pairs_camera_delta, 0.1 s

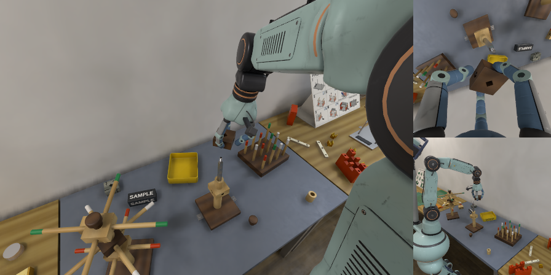R 67 2 574, -15 69 71, -93 -35 14, 45, tips 0 -27 147, 30 13 150, -31 13 149. Base. Head -29 42. Camera 730, 0 -74 -67

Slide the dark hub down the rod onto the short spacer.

position x=-6 y=+14 z=-28 rotation rx=+0.0 ry=-2.0 rz=-1.9 grip=-14 thumb thumb_x=+0 thumb_y=+0 thumb_z=+0 index index_x=-15 index_y=-1 index_z=-3 middle middle_x=+15 middle_y=-1 middle_z=-4 | base forward=+0 left=+0 turn_left=+0.0 | head pan=+0.2 tilt=+0.0
